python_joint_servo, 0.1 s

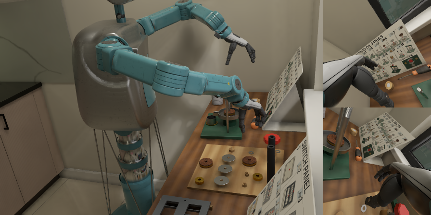R joints 89 47 -108 97 60 -34 34, 538 -185 100, 0 0 -100, 84 54 0, 60, tips 15 9 124, 24 84 126, 7 85 125. L joints 111 40 -106 108 63 -71 80, 543 166 263, 0 0 -100, -100 -8 0, 96, tips 15 12 123, 24 -105 124, 6 -106 125. Torso joints 339. Base. Camera 380 -1303 680, -14 91 -39, 99 10 -12
right.servo_j([1.558, 0.817, -1.887, 1.699, 1.055, -0.601, 0.596])
right.gripper.move(0.060)
right.move_thumb(0.015, 0.009, 0.124)
right.move_index(0.024, 0.084, 0.126)
right.move_middle(0.007, 0.085, 0.125)
left.servo_j([1.939, 0.698, -1.843, 1.888, 1.091, -1.239, 1.390])
left.gripper.move(0.096)
left.move_thumb(0.015, 0.012, 0.123)
left.move_index(0.024, -0.105, 0.124)
left.move_middle(0.006, -0.106, 0.125)
torso.move(0.339)
base.move(0.000, 0.000, 0.000)

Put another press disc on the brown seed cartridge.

right.servo_j([1.519, 0.972, -1.908, 1.833, 0.946, -0.571, 0.637])
right.gripper.move(0.061)
right.move_thumb(0.015, 0.008, 0.124)
right.move_index(0.024, 0.083, 0.126)
right.move_middle(0.006, 0.085, 0.125)
left.servo_j([1.939, 0.697, -1.843, 1.888, 1.092, -1.240, 1.390])
